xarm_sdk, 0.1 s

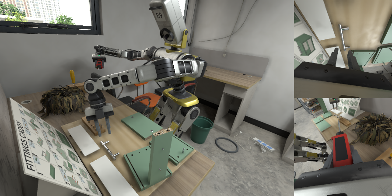R 421 -452 228, 22 83 -52, 97 -25 0, 42. L 562 237 108, -7 31 -95, -98 16 13, 30. Base. Camera 668 768 533, -46 -78 -43, -87 48 6
right.set_servo_cartesian([421.3, -452.4, 228.1, -179.5, -58.8, 74.9])
right.set_gripper_position(324)
left.set_servo_cartesian([561.8, 236.7, 108.0, 172.4, 17.1, -101.4])
left.set_gripper_position(232)
base.move(0.0, 0.0, 0.0)

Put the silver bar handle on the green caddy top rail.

right.set_servo_cartesian([421.0, -452.3, 229.0, -179.5, -58.9, 74.9])
right.set_gripper_position(246)
left.set_servo_cartesian([561.4, 231.2, 99.0, 175.6, 19.0, -91.4])
base.move(0.0, 0.1, 0.0)
